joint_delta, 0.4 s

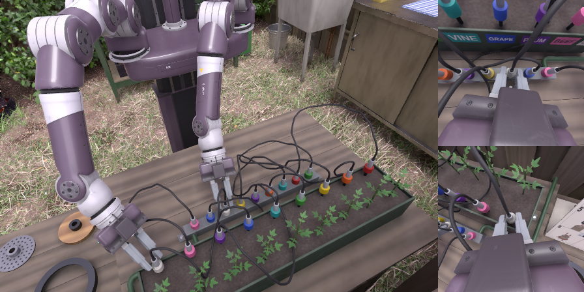R joints 25 69 7 73 87 34 -133, 628 -319 133, 59 34 -73, 50 -86 1, 22. L joints -39 50 67 33 -114 21 137, 533 -98 69, 66 -12 -74, -18 -98 -1, 22. Torso joints 870. Base. Camera 920 -247 706, -66 25 -70, 42 91 -6

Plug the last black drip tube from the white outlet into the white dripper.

R520432518561499509480500 L486375572559505509507500 B500500500
